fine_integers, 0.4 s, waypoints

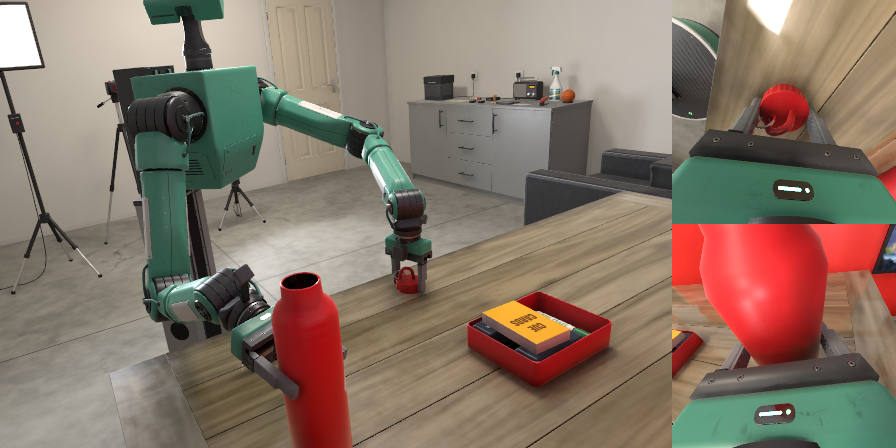R 542 -690 167, 86 -43 -29, -45 -89 -1, 89. L 602 -110 17, -1 0 -100, 88 -48 -1, 65. Camera 748 -1230 576, -26 91 -32, 96 25 -9
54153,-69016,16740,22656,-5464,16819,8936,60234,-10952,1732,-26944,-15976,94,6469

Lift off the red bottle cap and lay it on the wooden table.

54074,-69371,14850,22661,-5437,16786,7920,60224,-10940,1537,-26930,-15998,54,5482
